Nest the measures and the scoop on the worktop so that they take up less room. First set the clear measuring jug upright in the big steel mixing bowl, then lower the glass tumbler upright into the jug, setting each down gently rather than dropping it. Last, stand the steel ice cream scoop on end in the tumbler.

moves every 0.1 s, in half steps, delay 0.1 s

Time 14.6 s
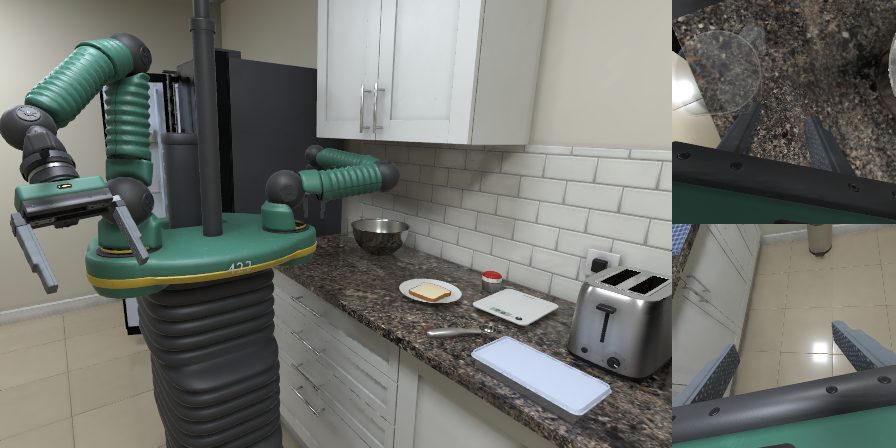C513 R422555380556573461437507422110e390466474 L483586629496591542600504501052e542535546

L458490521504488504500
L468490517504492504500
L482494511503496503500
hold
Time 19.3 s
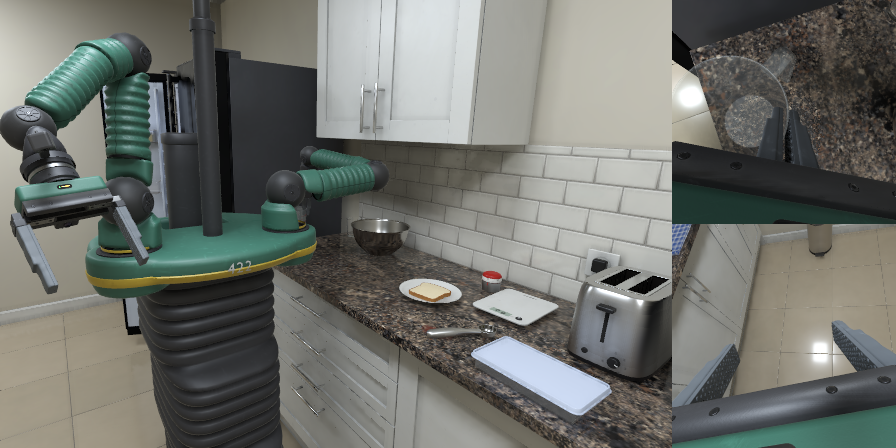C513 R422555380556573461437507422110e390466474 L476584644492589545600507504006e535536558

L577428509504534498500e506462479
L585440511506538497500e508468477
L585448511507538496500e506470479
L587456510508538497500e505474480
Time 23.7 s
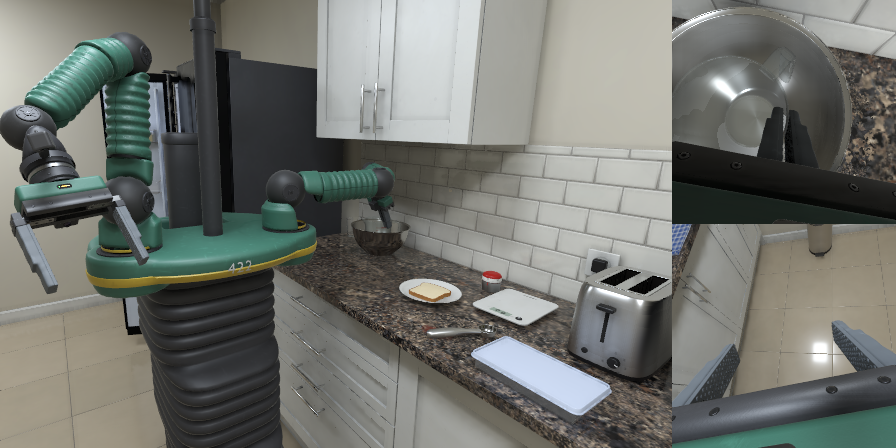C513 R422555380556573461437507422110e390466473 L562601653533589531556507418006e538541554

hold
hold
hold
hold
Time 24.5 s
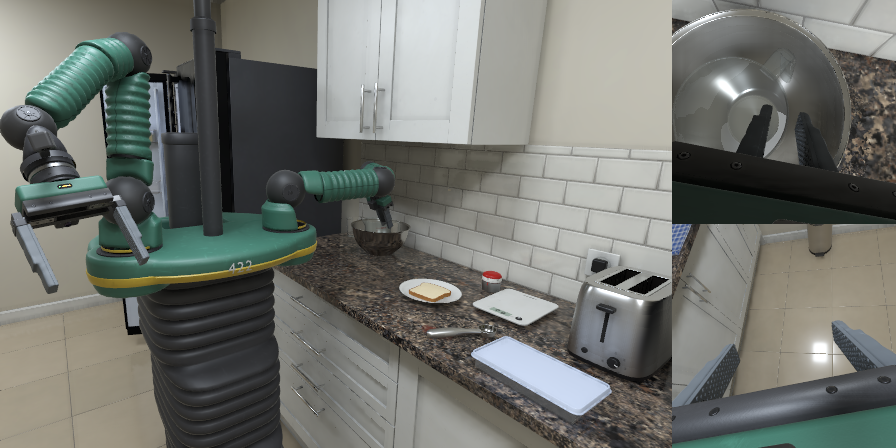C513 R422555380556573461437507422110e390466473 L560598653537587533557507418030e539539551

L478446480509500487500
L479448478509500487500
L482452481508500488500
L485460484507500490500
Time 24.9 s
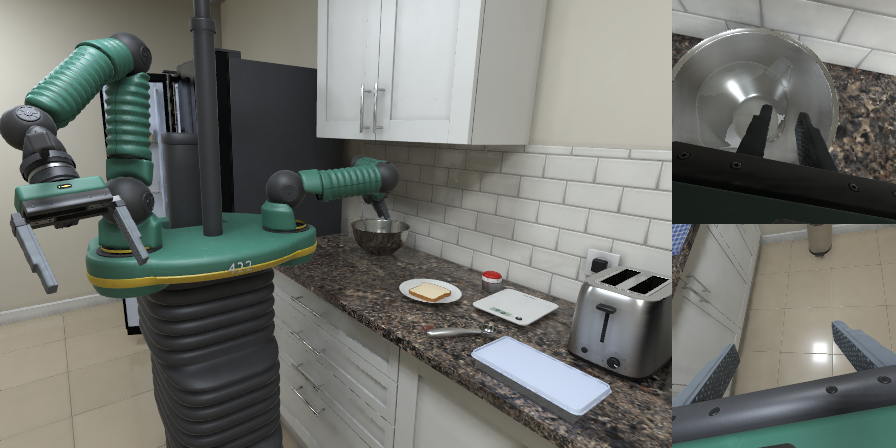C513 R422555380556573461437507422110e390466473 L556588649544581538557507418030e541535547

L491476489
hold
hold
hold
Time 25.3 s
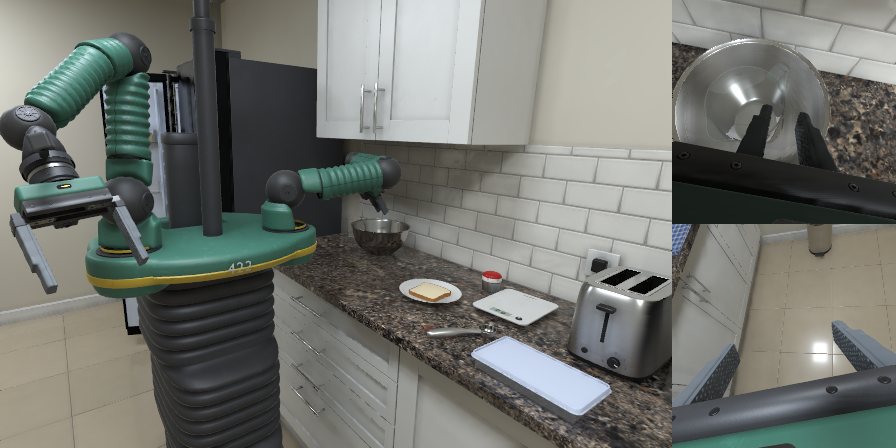C513 R422555380556573461437507422110e390466473 L554583647548578541558507419030e542532544

hold
hold
B497501500
B489503500
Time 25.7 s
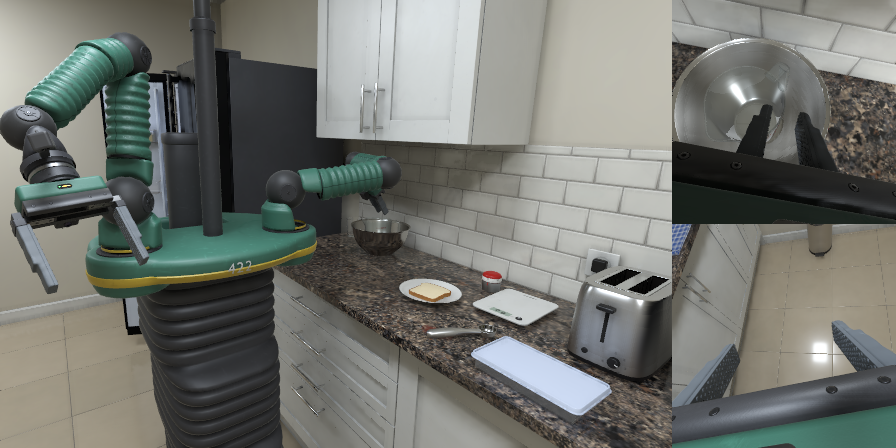C513 R422555380556573461437507422110e390466473 L555583647547578541558507419030e542532544

B478507500
B467511500
L495502511499500499500 B457514500
B449517500
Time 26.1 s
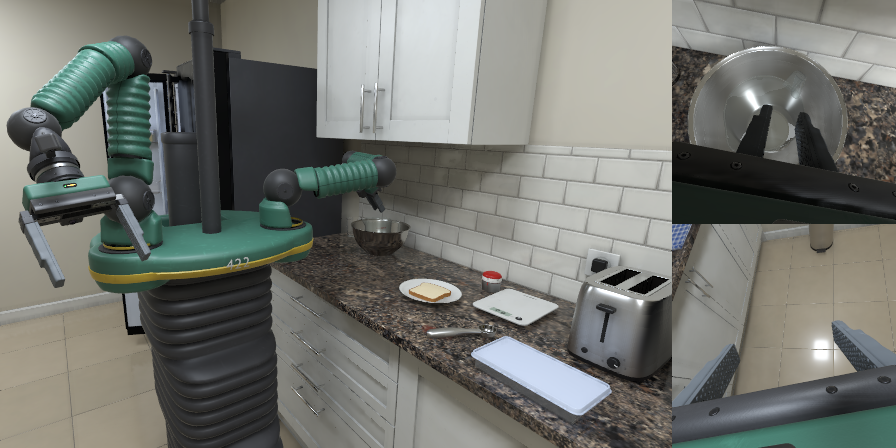C513 R418555390556573462437508422110e387466483 L551583657547578541558508419030e539532553

B443519501
B440519501
B440519500
B443518500
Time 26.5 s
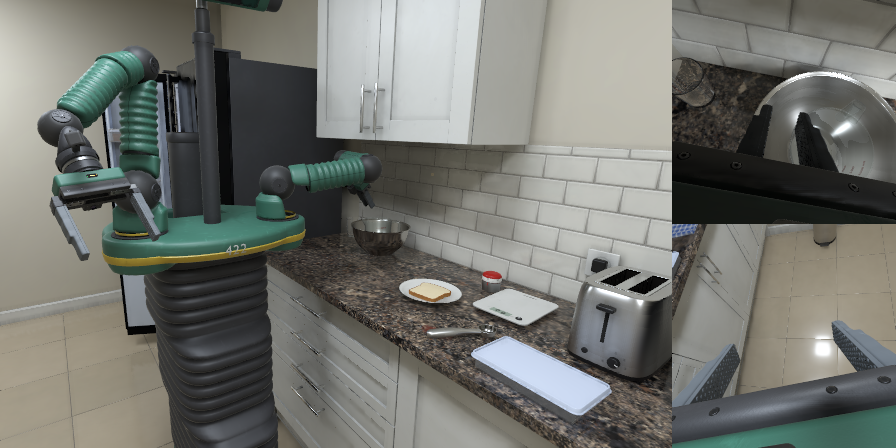C513 R410555417556573461437507422110e380466507 L543584684548578541558507419030e531532578

B447517501
B453515501
B462512500
B472509500
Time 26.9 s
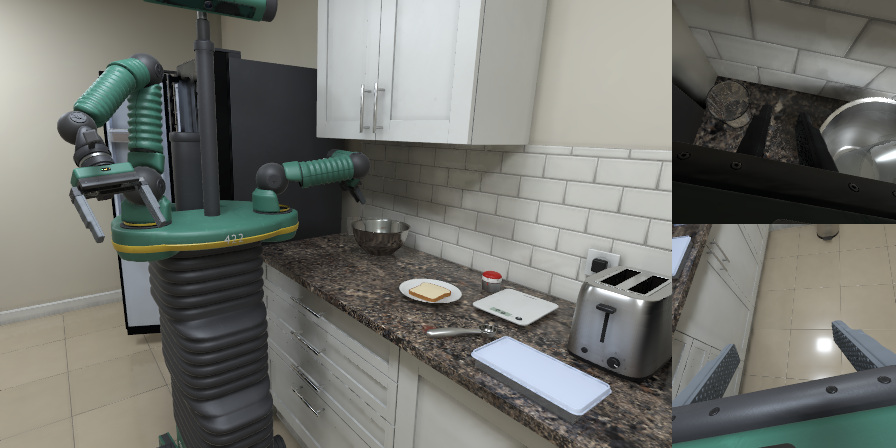C513 R403554441556573461438507422110e372466531 L535584708548578540558507419030e524532602

B483505500
hold
hold
hold
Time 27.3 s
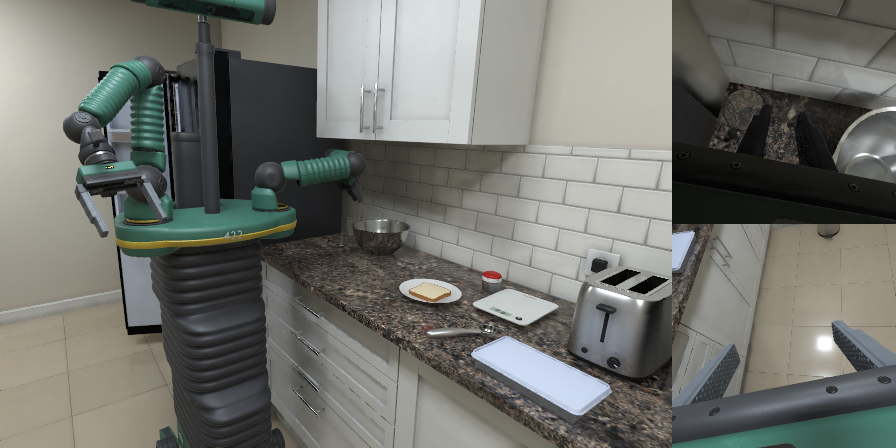C513 R401554447556573461437507422110e369466538 L533584714548578540558506419030e521532610

hold
hold
hold
hold
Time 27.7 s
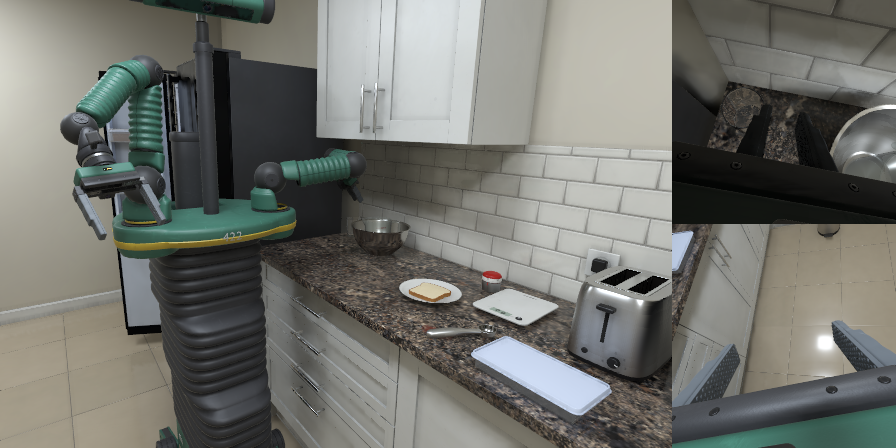C513 R401555445556573461438507422110e369466539 L533583713548578541558507419030e521532609

hold
hold
hold
L493508510496490502497
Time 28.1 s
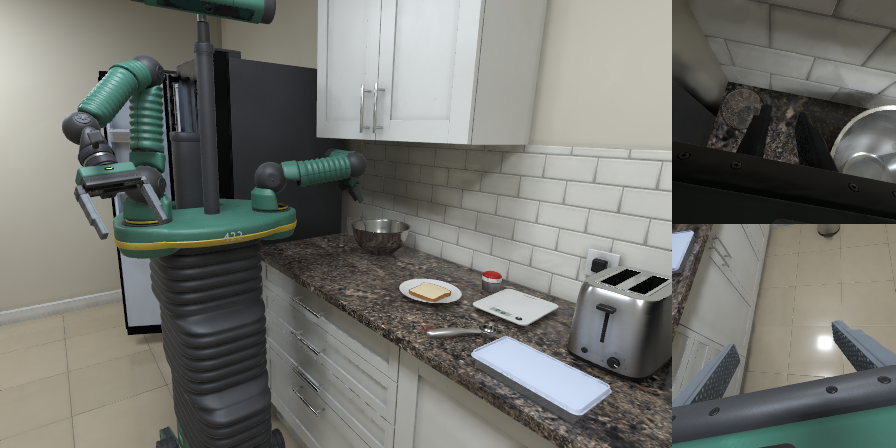C513 R401555445556573461438507422110e369466539 L533583712548578541558507419030e521532609

L489522523492478503495
L487536534487466505500
L484542540485460505500
L484542540486458506500e490528531
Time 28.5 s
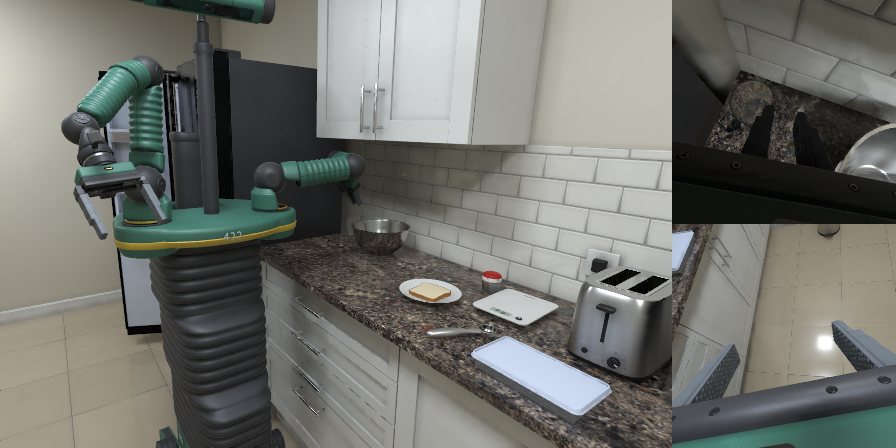C513 R401555445556573461438507422110e369466539 L531589718538582543572503430025e520534612

L483538539486460506496e487530532
L486532533487466505500
L487528526490472505500
L489522520492476503500
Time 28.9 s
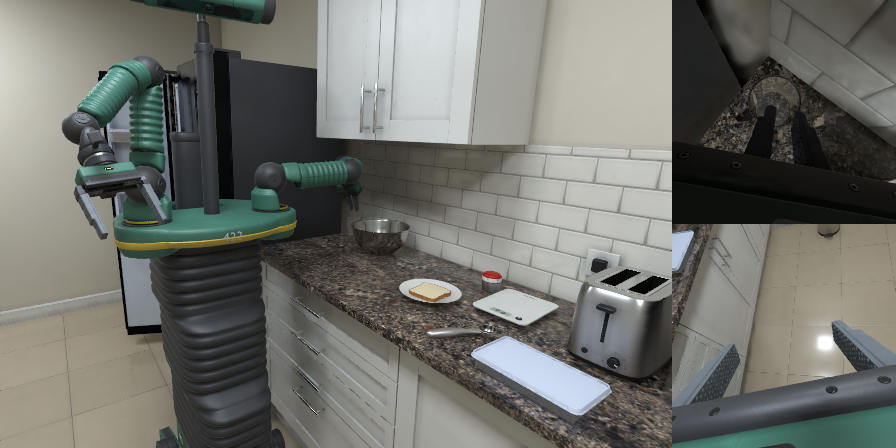C513 R401555446556573461438507422110e369466539 L529599727521588542589500454021e517540620

L491516516494482503500
L493508507497490500500
L497500500500496500497
hold
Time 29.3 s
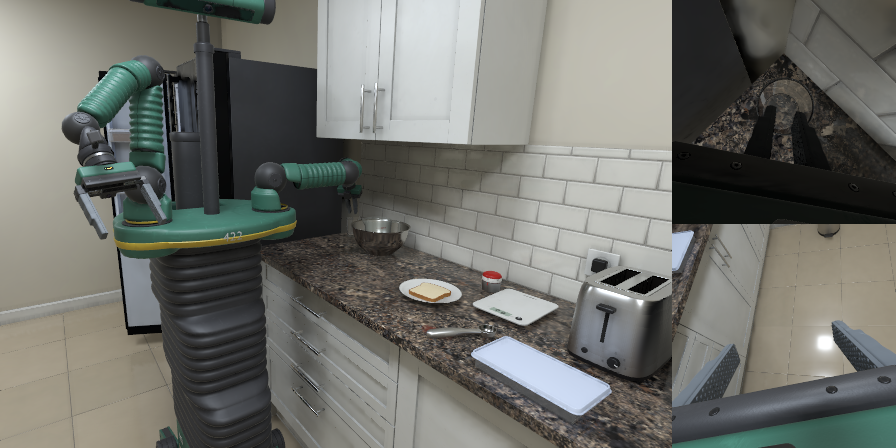C513 R401555446556573461438507422110e369466539 L527602729516590541593500462018e515541623

hold
hold
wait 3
L500496500
hold
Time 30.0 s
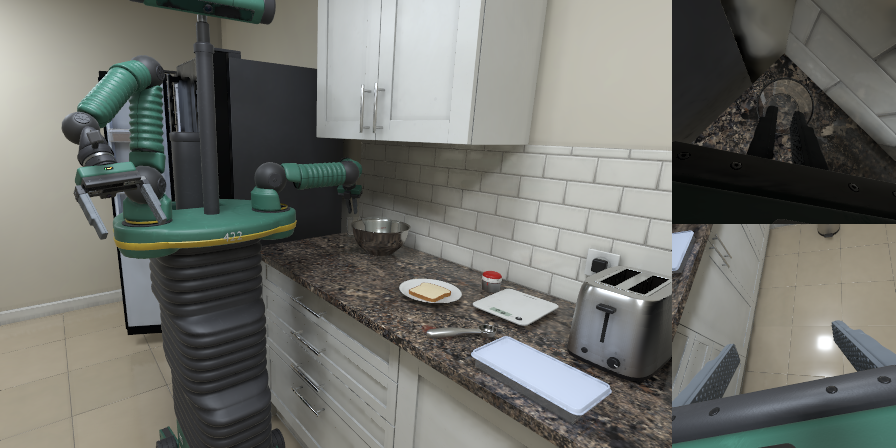C513 R401555446556573461438507422110e369466539 L527602729516590541593500462018e515541623

hold
hold
L502512507497500500508
L505526515493500502500
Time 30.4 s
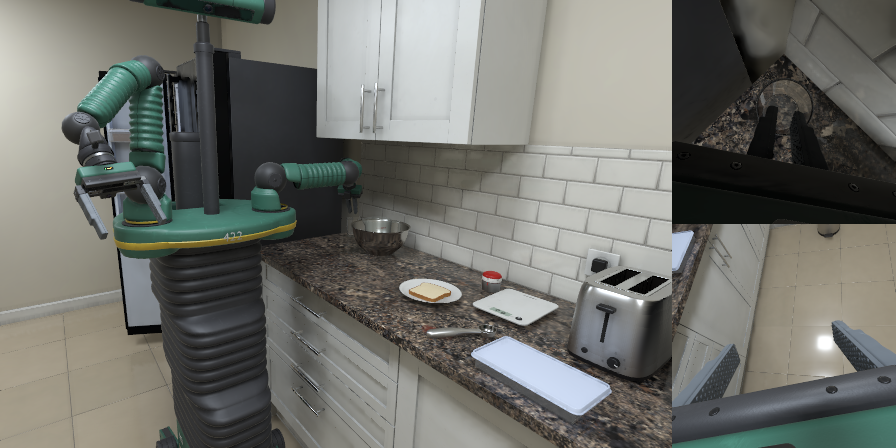C513 R401555445556573461438507422110e369466539 L528602729516590541593500462020e515541623

L505536521493500502500
L506540520493500502500
L503538514496500502500
L503530508497500500500
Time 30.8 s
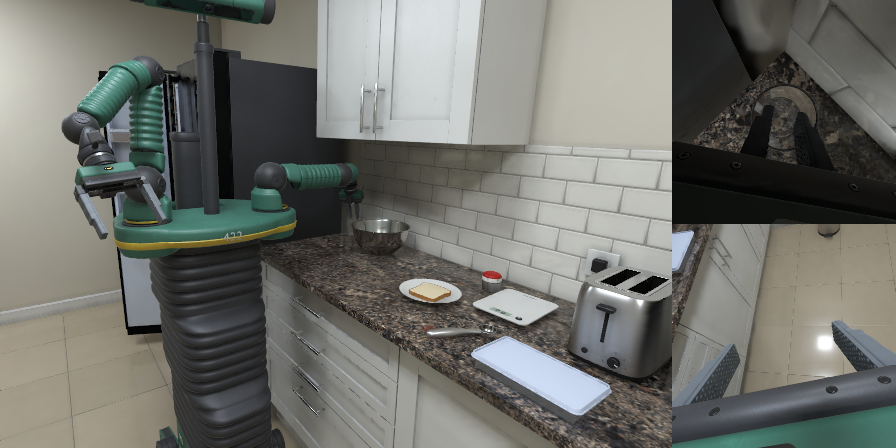C513 R401555446556573461438507422110e369466539 L529610733514592536593500462026e510544631

L502520504
L502512504500500500531
L500506503
L499502501
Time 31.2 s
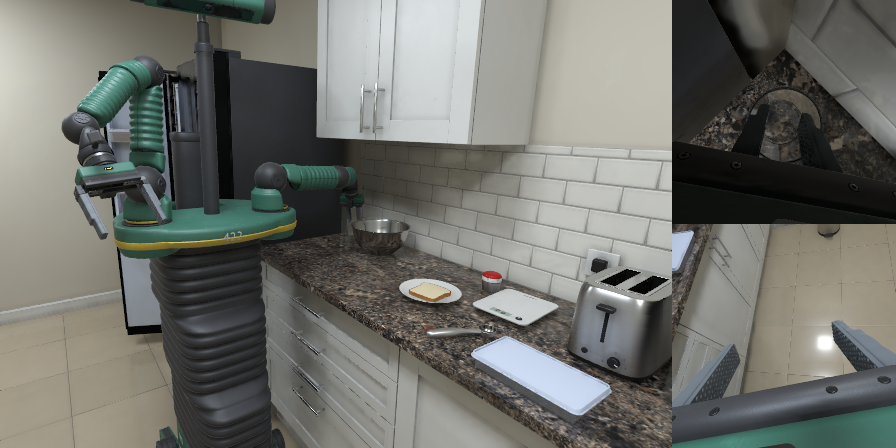C513 R401555446556573461438507422110e369466539 L530615735514593535593500462041e506547634

hold
hold
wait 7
L497496497
L497482497e499500504
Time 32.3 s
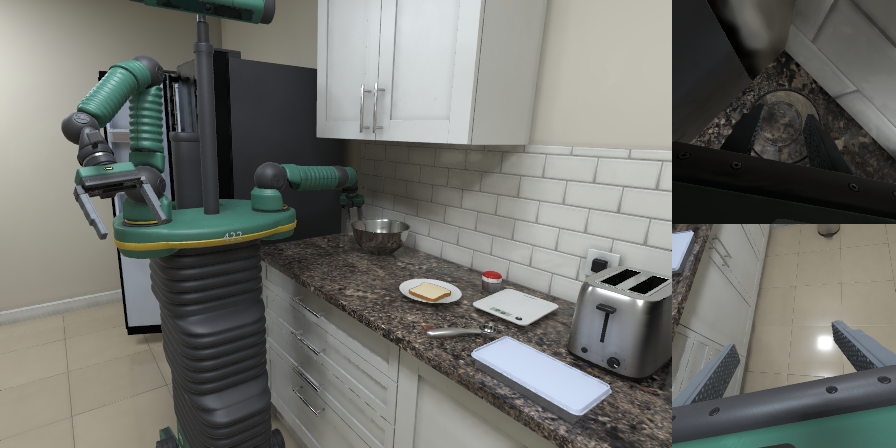C513 R401555445556573461438507422110e369466539 L530615735514593535593500462048e506547634

L499460499e499492501
L498436493501502499500
L498422485503502497500
L499418469507504496500
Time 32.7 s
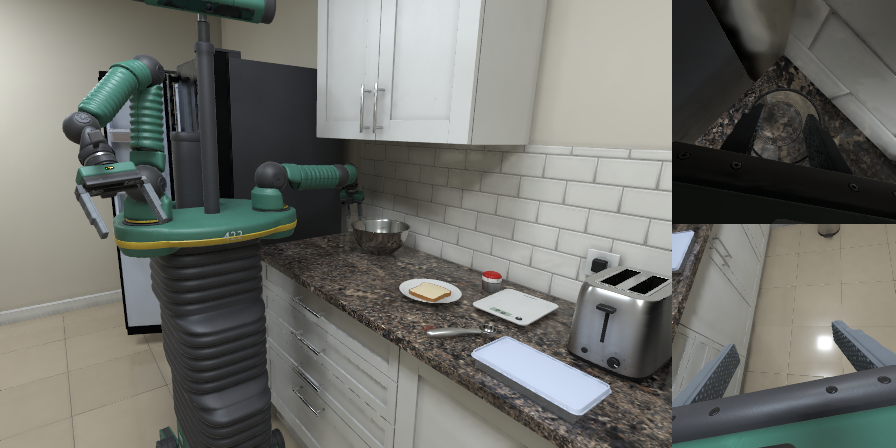C513 R401554446556573461438507422110e369466538 L530609735514593535592500462048e507545634

L501422452513506495500
L505428431518508492500e562472402
L506434415522510488500e561480379
L507440405525512488500e551484375
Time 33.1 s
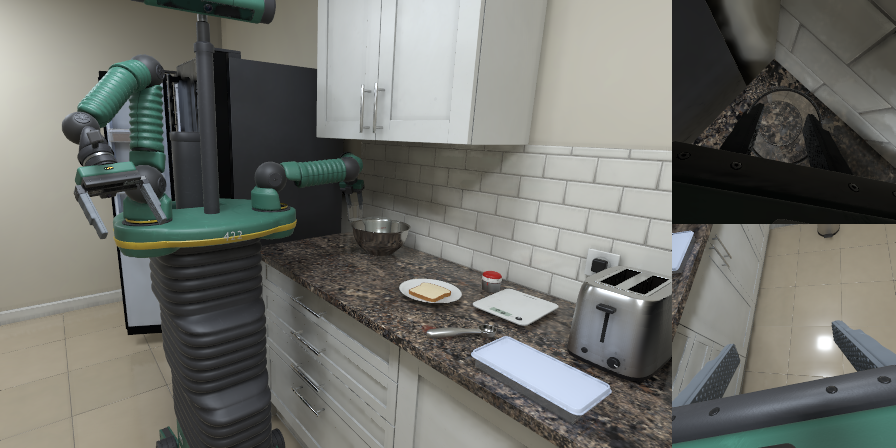C513 R401555446556573461437507422110e369466538 L531593726520589542591499458048e517537619

L508444401526512486500e538486374
L512450399525510485500e526490376
L516452400522510485500e514494379
L521456402514510488500e505494389
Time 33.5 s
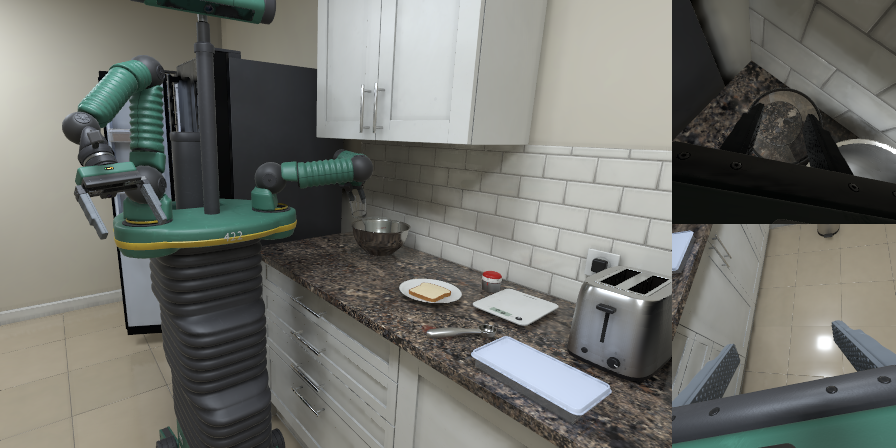C513 R401555445556573461437507422110e369466539 L534581703535575557586498449048e526533585

L526462404507510490500e497494404
L530468413504508493500
L529474423500508494500
L527480433498506496500
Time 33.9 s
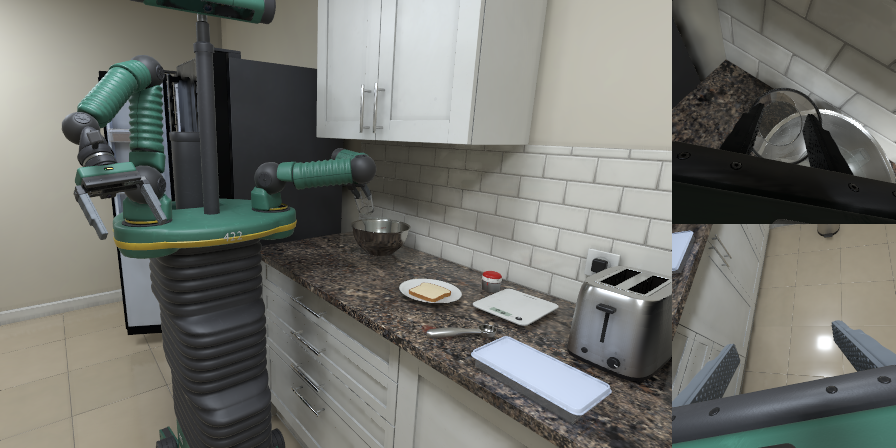C513 R401555445556573461437507422110e369466539 L539575686543569558583495444048e525532570

L526490443496504499500
L524496454496502499500e489502459
L516500466496502499500e492504473
L508500480e495502485
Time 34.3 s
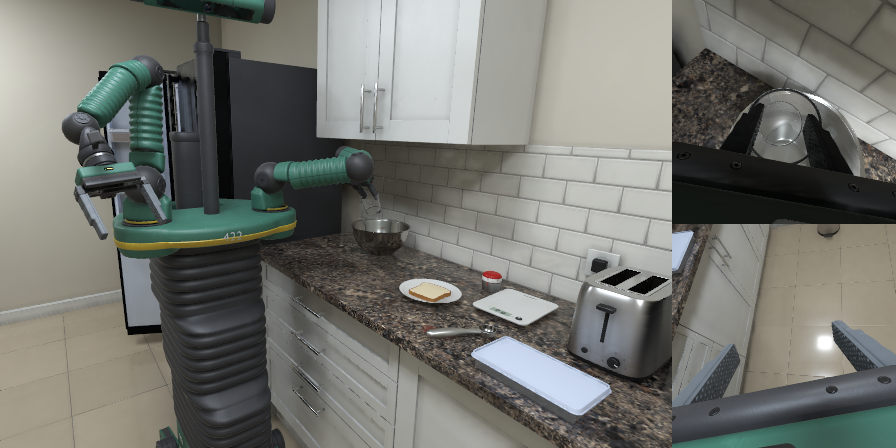C513 R401555445556573461437507422110e369466539 L545573673546570555581493442048e523530558

Le498500496
hold
hold
hold
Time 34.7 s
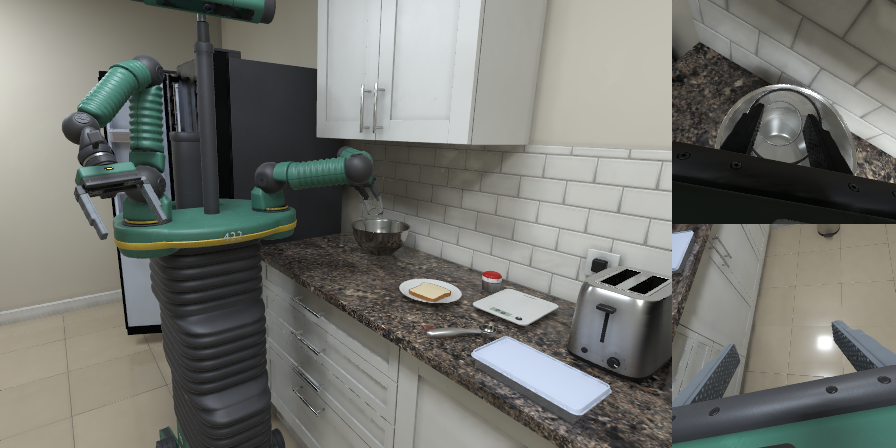C513 R401555445556573461438507422110e369466539 L546574670546570554581492441048e522531556

L497494500
hold
hold
hold
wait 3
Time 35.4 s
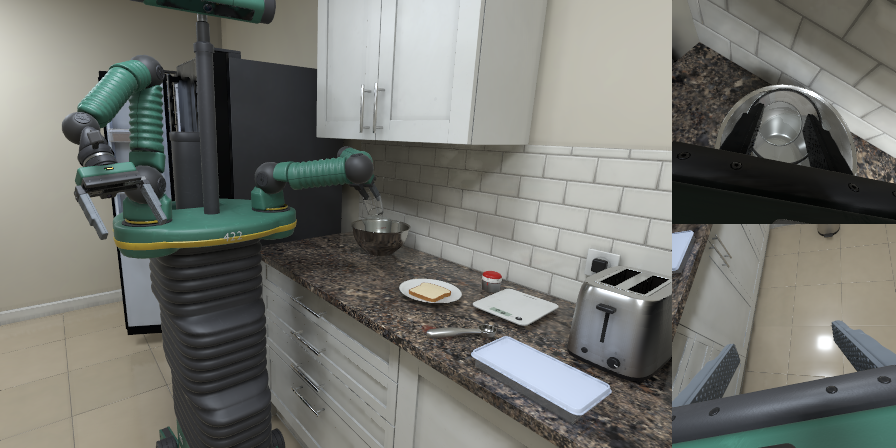C513 R401555445556573461438507422110e369466539 L546574671546570554581492441048e522531556

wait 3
L504504487497500500500
L511514477493498502500
L516526471487496505500
L517536473485496508500e500510494
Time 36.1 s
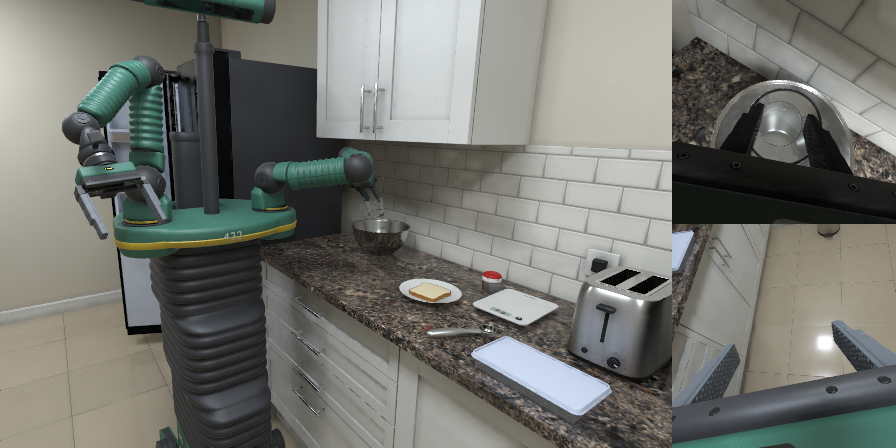C513 R401555445556573461438507422110e369466539 L548576668545572552581491442048e521531555

L515548481483494512500
L510554490482492516500
L507556498482492516500
L504554504484494518500e512516534
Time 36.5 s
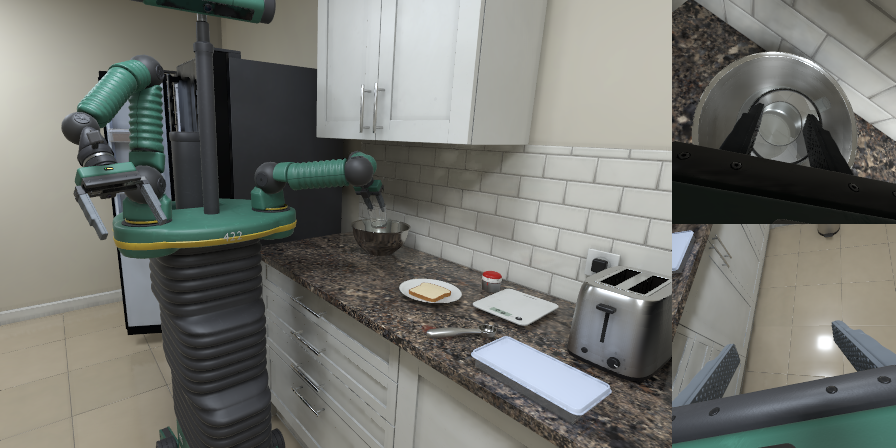C513 R401555445556573462438507422110e369466539 L551586664536582545584492447048e522533556

L502552507485494516500e512522534
L500552508488494513500e511524532
L502548510490496510500e510522534
L500546511493496510500
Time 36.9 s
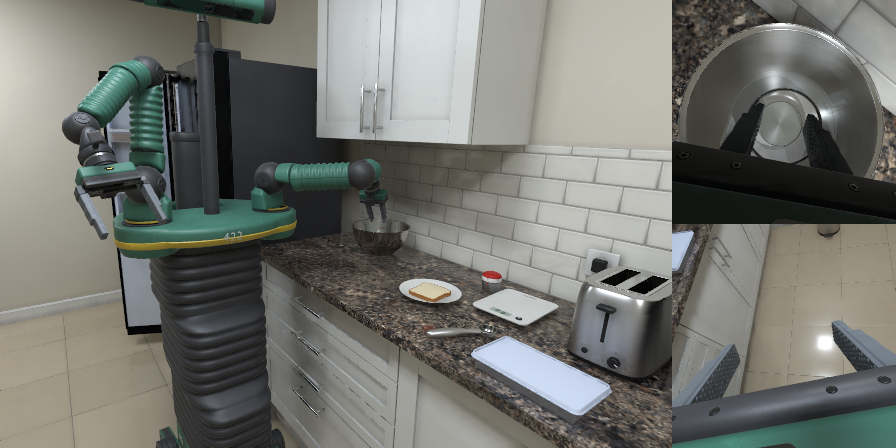C513 R401555445556573461438507422110e369466539 L553599665523590537588497452049e525537563

L500538511496496507500
L499532510
L497526506
L499520501500500500500
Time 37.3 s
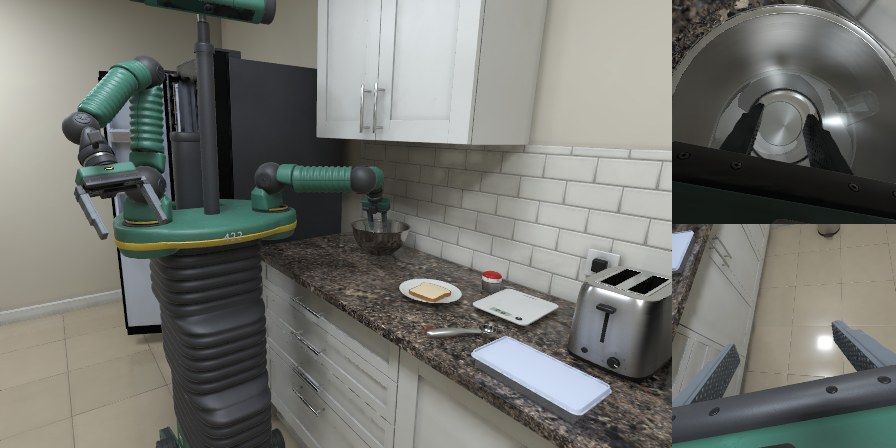C513 R401555445556573461438507422110e369466539 L554609668517592534589500454049e526541568

L497512500
L496506499
L496500499
L497500500
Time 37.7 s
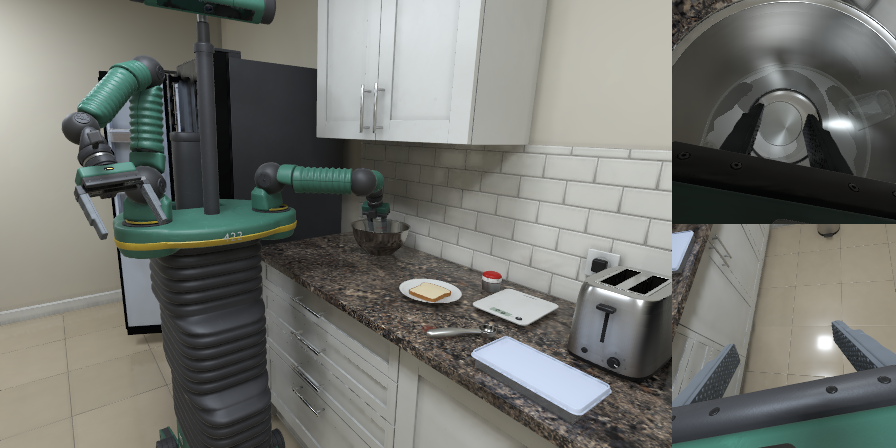C513 R401555445556573461438507422110e369466539 L554613668517592534589500454049e526543569

hold
hold
hold
L499500499499500501490
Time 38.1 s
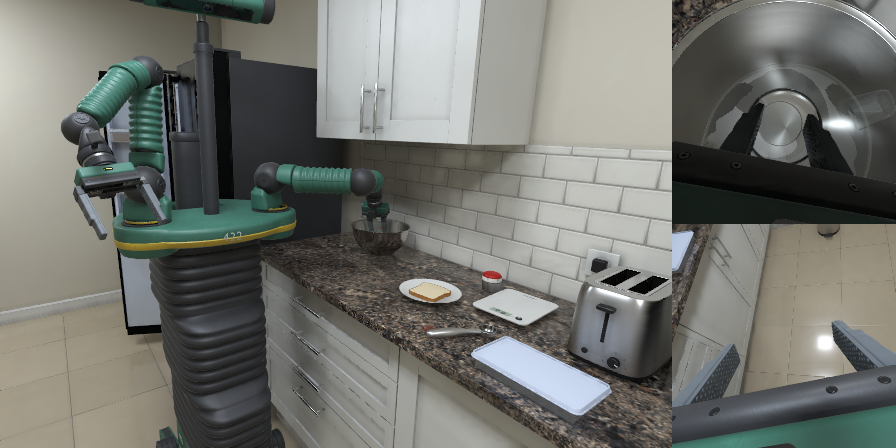C513 R401555445556573461438507422110e369466539 L553613668518592534589500454049e526543569

L499500499500500500490e500510503
L499498501500500500490
L497496500500500500488
L497496500
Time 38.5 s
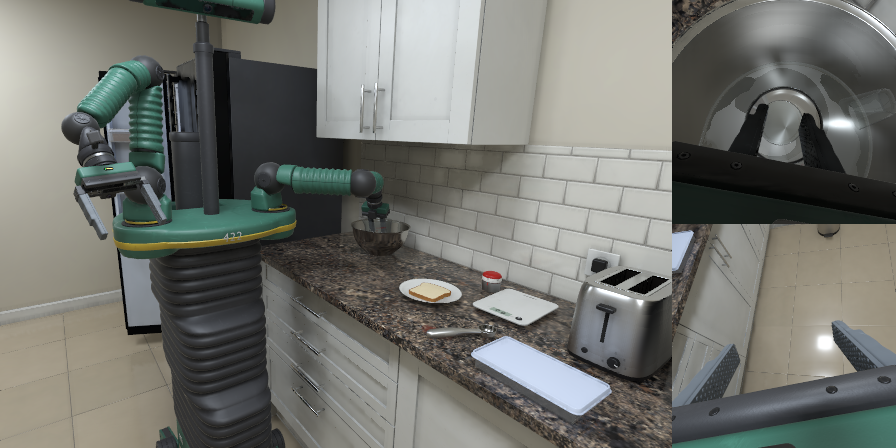C513 R401555445556573461438507422110e369466539 L554613668517592534589500454033e526544569

hold
hold
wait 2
L494480495503500500500
L493460490506500497500
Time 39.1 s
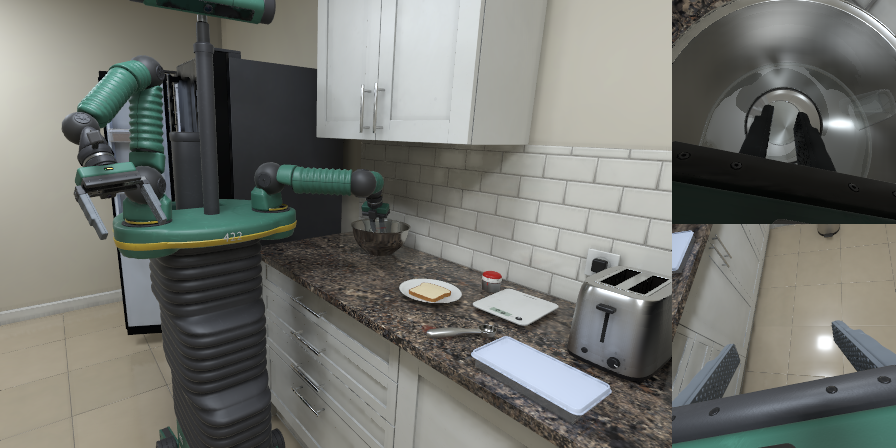C513 R401555445556573461438507422110e369466539 L553613668517592534589500454026e526544569

L490440485508500494500
L487426479511500494500e489478454
L485420478511500494500e487480455
L486422476512502493505e484480455
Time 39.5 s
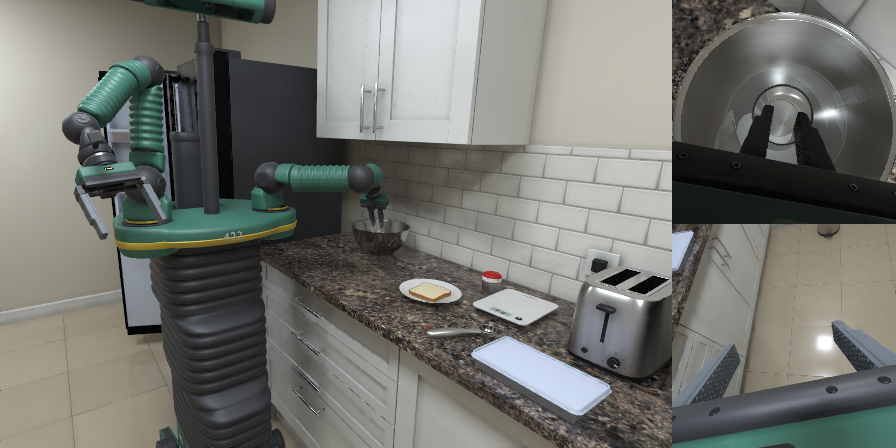C513 R401555445556573461438507422110e369466538 L551598664521589541589500454026e523538559

L486432471512502493500e480482448
L486440462512502493505e474488437
L488450442514506494500e463500422
L492462421514510494505e449508406
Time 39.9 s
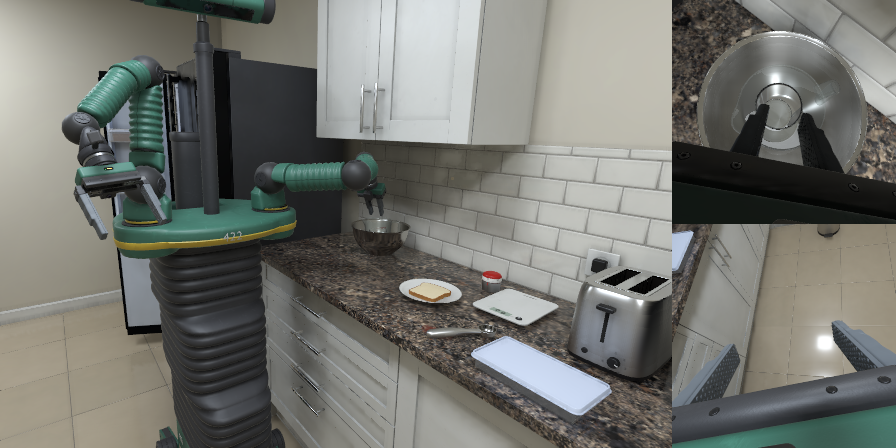C513 R401555445556573461437507422110e369466539 L549586655528583549587499451037e518535545

L497474404511512494500e436514399
L501486394510514495505e425518402
L506494391507516498500e419520411
L506500399503516500500
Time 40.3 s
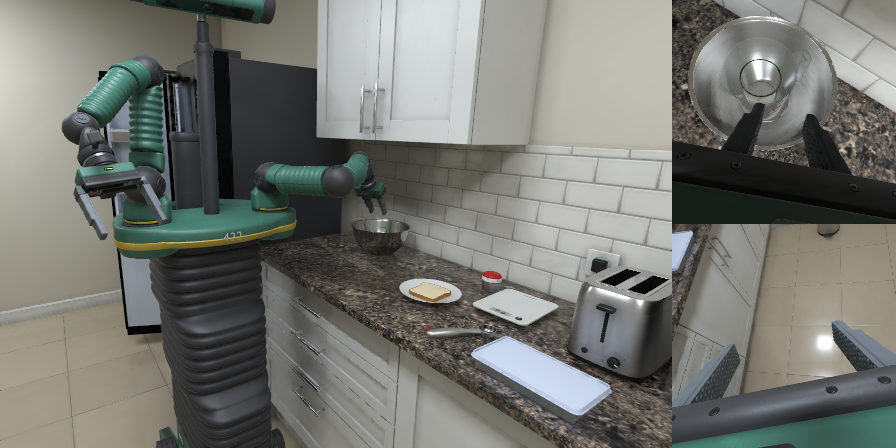C513 R401555445556573461437507422110e369466539 L550582633536578552582500443047e502539524

L505502436e446472458
Le470426485
Le482402505
L497500503e481400512
